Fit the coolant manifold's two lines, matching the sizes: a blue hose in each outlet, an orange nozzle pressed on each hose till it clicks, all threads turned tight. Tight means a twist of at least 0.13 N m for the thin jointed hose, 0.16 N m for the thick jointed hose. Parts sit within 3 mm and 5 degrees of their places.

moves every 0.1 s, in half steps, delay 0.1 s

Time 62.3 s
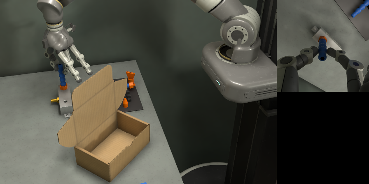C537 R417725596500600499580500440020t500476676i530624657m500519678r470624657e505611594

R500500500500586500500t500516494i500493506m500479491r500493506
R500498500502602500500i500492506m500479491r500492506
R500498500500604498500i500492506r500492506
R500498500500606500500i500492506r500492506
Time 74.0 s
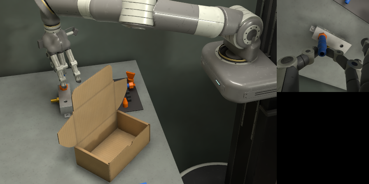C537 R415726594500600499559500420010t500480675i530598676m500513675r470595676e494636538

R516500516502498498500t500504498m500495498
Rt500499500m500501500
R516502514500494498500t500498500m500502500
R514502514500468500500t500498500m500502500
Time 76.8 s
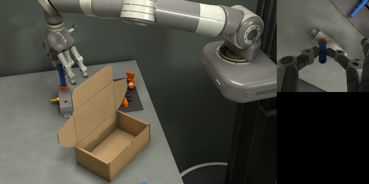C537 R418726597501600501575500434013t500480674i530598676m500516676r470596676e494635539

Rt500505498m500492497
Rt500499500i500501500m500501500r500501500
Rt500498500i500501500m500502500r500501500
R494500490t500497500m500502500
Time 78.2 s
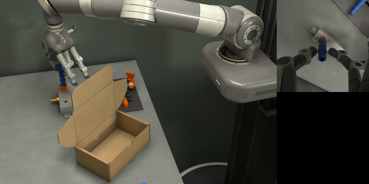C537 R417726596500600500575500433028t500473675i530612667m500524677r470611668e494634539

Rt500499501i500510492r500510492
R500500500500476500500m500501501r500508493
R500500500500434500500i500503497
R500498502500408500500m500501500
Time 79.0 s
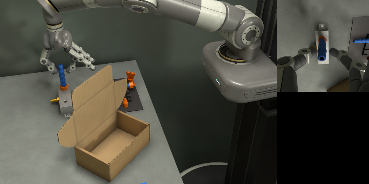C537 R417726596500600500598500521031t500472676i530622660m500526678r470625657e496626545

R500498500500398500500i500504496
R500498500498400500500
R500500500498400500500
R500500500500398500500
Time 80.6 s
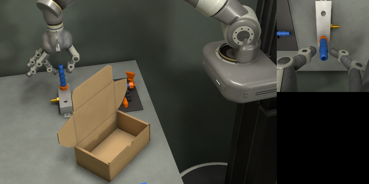C537 R417726596500600500403500475031t500472676i530622660m500526678r470625657e502611575

R500500502498400500500
R500492502500424500500
R500478500500464500500
R502460498t500505500i500503497m500496500
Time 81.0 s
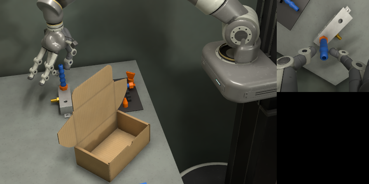C537 R417725596500600500438500422031t500472676i530622660m500526678r470625657e503610582

R506444500500498498500e516478490
R522454505498492492500m500496500e514484494
R542488507494482486500t500506498i500502498m500491497r500498502
R554516509492474482500t500501500i500504497m500498500r500501500
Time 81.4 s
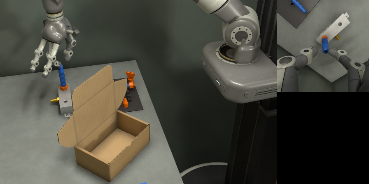C537 R421715597504600499443501418023t500476676i530621660m500522678r470625657e507606581

R556526511493472480500i500503497m500500501
R558528510493472480500i500504496
R560530508491474480500
R558528510491474480500
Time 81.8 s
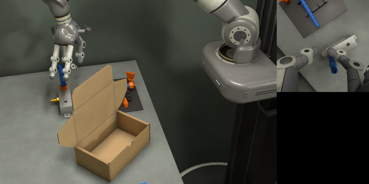C537 R434721599519598495463502407021t500477676i530624658m500521678r470624657e507607585

R558528510493472480500
R558528508493472480500
R558528508493474480500
R558530510493474480500
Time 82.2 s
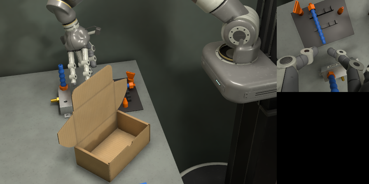C537 R447727601534594495484500401021t500477676i530625657m500521678r470624657e506609588

R558530510493472480500
R558528508493472480500
R558528508492472482500
R554530507494474482500
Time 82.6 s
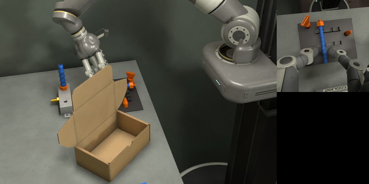C537 R461733603549587498506495400021t500477676i530625657m500521678r470624657e504612590

R550530505494476484500
R538530503494482488500
R518528500498492492500
R506520498
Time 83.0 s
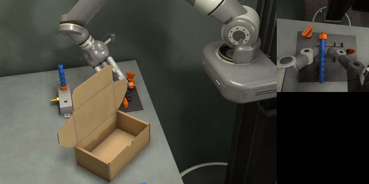C537 R471740604557582503520489403021t500477676i530625657m500521678r470624657e502615591

R500508498
hold
hold
hold
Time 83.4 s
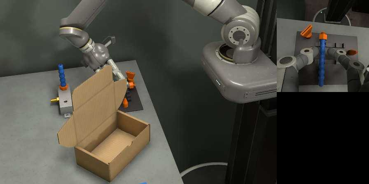C537 R471742604558581503520489403021t500477676i530625657m500521678r470624657e500617591

hold
R500500500
hold
R498500498
hold
R500500500
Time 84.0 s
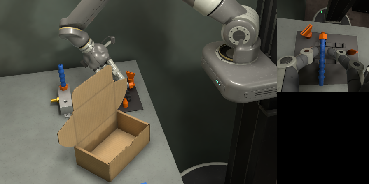C537 R470742604558581503520489403021t500477676i530625657m500521678r470624657e500617590

hold
hold
R500508498
R502518496
R502524496
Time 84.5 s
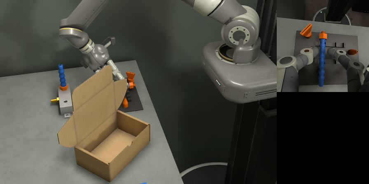C537 R471743604558581503520489403021t500477676i530625657m500521678r470624657e500617591

R500526498
R500526498
R500524498
R500520498
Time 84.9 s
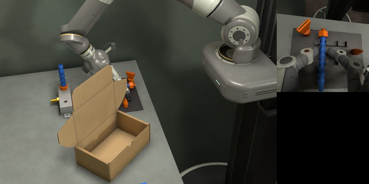C537 R471749603558581503520489403021t500477676i530625657m500521678r470624657e498621591

R500516498t500504500m500495500
Rt500505500
R500502500m500494500
Rt500501500m500499500
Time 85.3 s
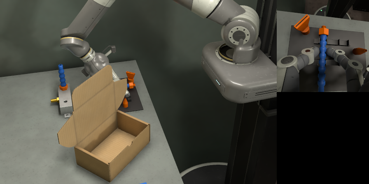C537 R471752603558581503520489403015t500480676i530625657m500518679r470624657e497623591

Rt500507497i500497503m500486494r500499501
Rt500515493i500493506m500474487r500495504
Rt500522490i500493506m500466482r500491507
Ri500492506r500492507
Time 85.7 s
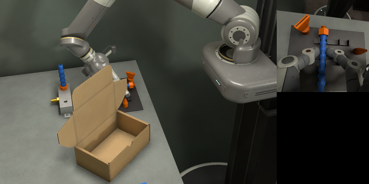C537 R471752603558581503520489403011t500481675i530621660m500516677r470621660e497623591

Ri500492506r500492506
R500496500i500492506r500492506
R500484500i500492505r500492505
R498468498500500502500i500492505r500492505
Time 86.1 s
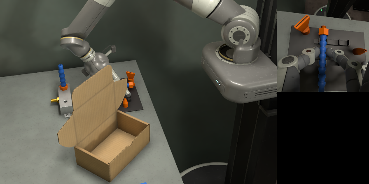C537 R471751603558581503520489403011t500482675i530612667m500516677r470611668e497623591

R490456494498500512500i500492505r500493504
R480452487495500520500i500492505m500469484r500493504
R472462483493500528500t500516494i500492505m500476489r500493504
R465476479491500534500t500510496i500493504m500484493r500493504
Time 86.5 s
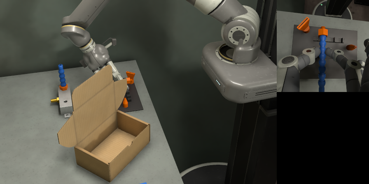C537 R467742601549587502522490403009t500482675i530602673m500515677r470602673e502614591

R463482479491500536500i500496502m500485494r500495502
R463482477491500538500t500512495i500499500m500481492r500498501
R465482479491500538500t500515494m500478490r500499500
R465484479491500538500t500517493i500499500m500474488r500498500
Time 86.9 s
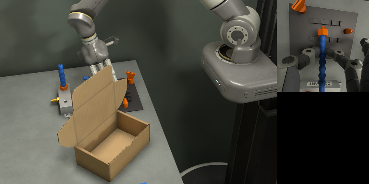C537 R458738596523597496525490404010t500482675i530597676m500515677r470597676e512603592

R465484479491500538500t500519492i500498501m500471486r500499500
R465484479493500538500t500521490i500497501m500468483r500498500
R465484479493500538500
R465486477491500538500i500499500
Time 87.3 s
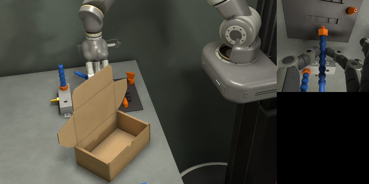C537 R450735591494599490527492404009t500482675i530595676m500515677r470594676e521596595

R465488479489500538500
R463488479491500538500
R463486479491500538500
R465488477491500538500
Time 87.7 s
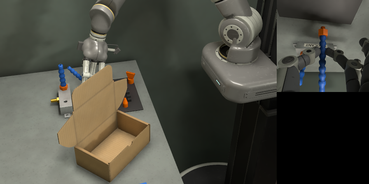C537 R441732586467593484529494405009t500482675i530594676m500515677r470594676e528593600

R465488479491498540500
R463488479491498540500
R463488479491500538500
R463490477491500538500
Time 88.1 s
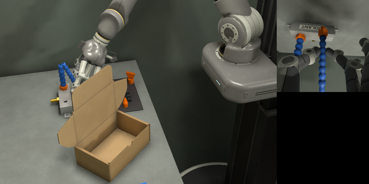C537 R432729581442579479531497405009t500482675i530594676m500515677r470594676e531597613

R463492477491500538500
R465496479491500536500e494580584
R478510485493498526500e490572566
R490520494e489550538
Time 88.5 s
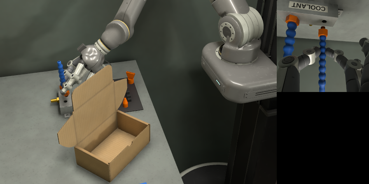C537 R424727576424560475531499405009t500482675i530594676m500515677r470594676e531609629

R496514496498500506500t500518492m500472486e493528520
Rt500513495i500498501m500480491r500498501e498512508
R502502498t500508497m500486495
Rr500499501
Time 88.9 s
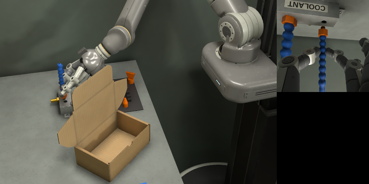C537 R423729576422557474531499405010t500482675i530594677m500515677r470593676e529616634

Ri500501500r500501500
R500500500
R502504502
R504510502498500496500
R502512502496500496500
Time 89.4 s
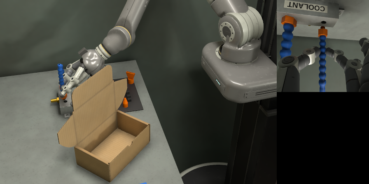C537 R423730576422557474531499405010t500482675i530594677m500515678r470594677e529617634

R502512500
R502512500
R500512500
R500508500
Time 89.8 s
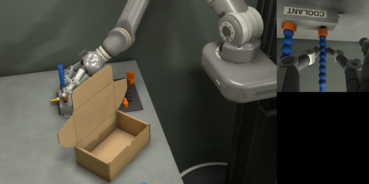C537 R424732576423557473531497405010t500482675i530594677m500515678r470594677e529619635

hold
Rt500511495m500482492r500501500
Rt500510496m500484493
Rt500512495m500480491
Rt500506498m500490496
R498500500498500498500t500499500m500500501r500499500
Rt500498500m500501500
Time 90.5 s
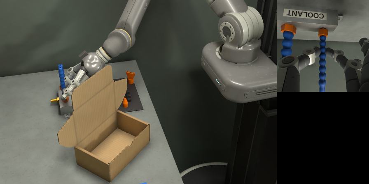C537 R424733576423557473531497405010t500482675i530594677m500515678r470595677e528620636

R498502500500500500500t500497500m500503500
R498498500504500496500t500496500m500503499
R498490498506498486500t500496500m500504500
R498482498509498478500t500498500m500503500
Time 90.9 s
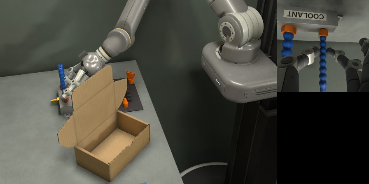C537 R424733576424559473531497405017t500479675i530594677m500519678r470594677e528618634

R496476498511500472500t500499500i500511494m500503500r500512494
R496472498513500468500t500499500i500517491r500517491
R494470496513500466500i500521487r500517491
R494470496511500466500t500498500i500516489r500516489
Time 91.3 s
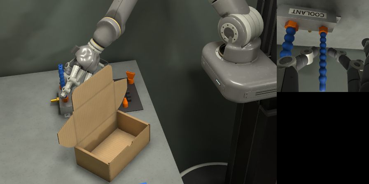C537 R423729576437575477532498405022t500477675i530603672m500522678r470603672e526602615

R492470498511500466500i500513490r500514489
R492472500513500466500i500509493r500512491
R494472498513500466500i500506495
R494474498513500466500i500503497r500503497
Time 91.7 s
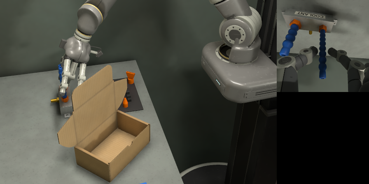C537 R422723575458589484532498405024t500475675i530621660m500523678r470621660e523593592

R494476500515500466500
R494476500515500466500r500502498
R494476500513500468500r500503497
R496480500511502470500t500507500m500495500
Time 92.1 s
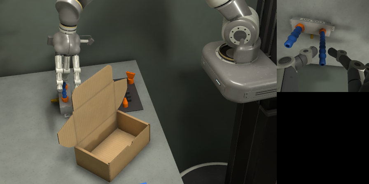C537 R422717575481598493532499405024t500475675i530624657m500523678r470620661e517595581

R496486500511500474500t500509500
R496492500508500482500t500504500r500504496
R498498500504502492500t500499500m500495500
Rt500501500m500499500
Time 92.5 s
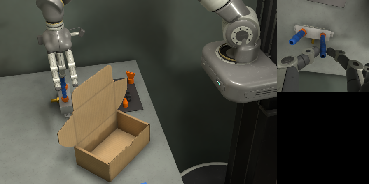C537 R421713575500600500531500405015t500480676i530624657m500519678r470620661e510601576

Rt500507498i500498502m500491497r500503497
R500500502500522500500t500513496i500494505m500484493r500499501
R500500500500564500500t500516494i500493506m500478490r500495504
R500500500500594500500i500492506r500493505
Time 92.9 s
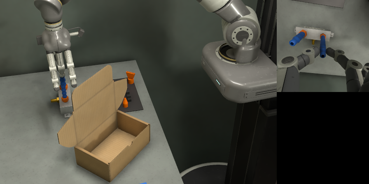C537 R421713575500600500524500403013t500481676i530622659m500517678r470619662e510601575

R500500500500602500500t500515494i500492506m500477490r500493505
R500500500500602500500i500492506r500493505
R500500500500602500500i500492505r500492505
R500500500500604500500i500492505
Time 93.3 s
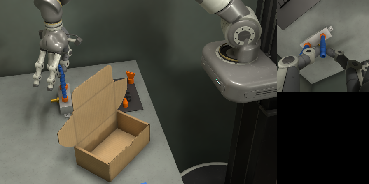C537 R421713575500600500450500413011t500482675i530613666m500517678r470611668e510601570

R500500500500602500500i500492505r500495503
R500500500500602500500i500492505r500495503
R500500502502602500500i500492504r500495503
R500500502502602500500i500492504r500497502
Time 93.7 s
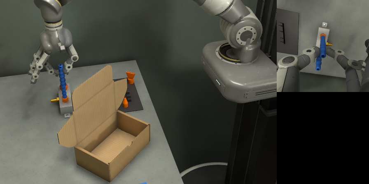C537 R421713575500600499403500475011t500482675i530604672m500516678r470604672e509602563

R500500502500602500500
R500500502500602500500
R500500502500602500500
R500500502500602500500i500498501r500501499
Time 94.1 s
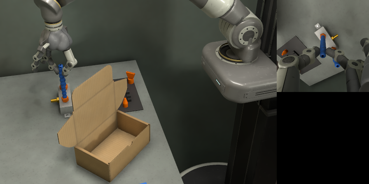C537 R421713575500600500415500552011t500482675i530596676m500516678r470601674e509603556

R500500502500602500500
R500500502500602500500
R502500502500602500500m500478490r500498501e495520460
R502500502500602500500
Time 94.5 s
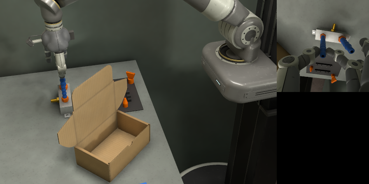C537 R421713575500600500479500598011t500482676i530595676m500516678r470602674e508606549

R502500502502602498500
R502500502500602498500
R502500502500602500500
R502500502500602500500
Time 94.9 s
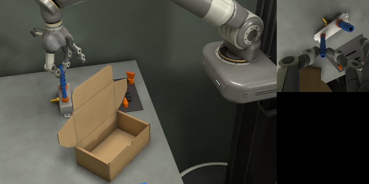C537 R421713575500600500555500583011t500482676i530595676m500516678r470600675e507611540

R502500502500602500500
R502500502502602500500
R502500500500602498500
R502500500500602498500
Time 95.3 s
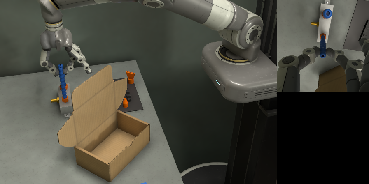C537 R421713575500600500598500519011t500482676i530595676m500516678r470600675e506617532

R502500500500602500500
R502500500500602500500
R502500500500602500500
R502500500500578500500
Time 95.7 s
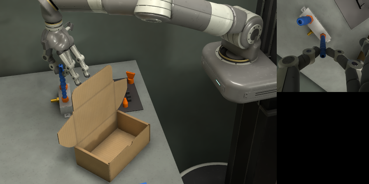C537 R421713575500600500582500442011t500482676i530595676m500516678r470600675e505626526

R502500500500536500500
hold
hold
Rt500511495m500483493r500499500e496510496
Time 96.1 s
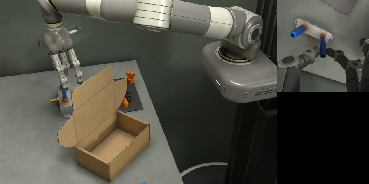C537 R421713575500600500556500417011t500482676i530595676m500516678r470600675e504631523

R502500500500498500500t500504499m500494498
R502500500500496500500t500499500m500501500r500501500e496514494
R502500500500488500500t500498500m500502500r500501500e496514494
R500502500500454500500t500497500m500503500
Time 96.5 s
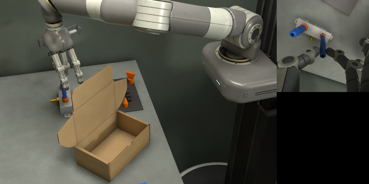C537 R421713575500600500557500418013t500481676i530595676m500517678r470599675e503633521

R500502500500418500500t500497500m500503500
R502498500500404500500t500497500
R502498500500402500500i500507497r500506497
R500500500500402500500i500517491m500501500r500513492e509452536
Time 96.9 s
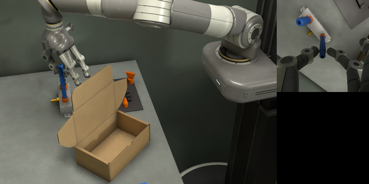C537 R421714575500600500591500459020t500477676i530595676m500521678r470600675e504627525

R498498502500400500500t500499500i500520488m500501500r500513492
R500498502500400500500i500520486r500516488
R500500500500400500500i500514490r500513490
R500500500500400500500i500510492r500508494
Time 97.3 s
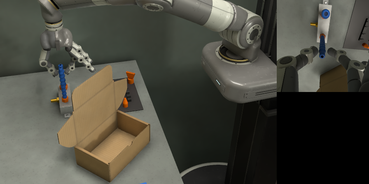C537 R421714575500600500594500534022t500476676i530614665m500522678r470614666e506617533

R500498502500400500500r500505495
R500498500500400500500r500503497
R500500500498400500500i500502499
R500500500498400500500
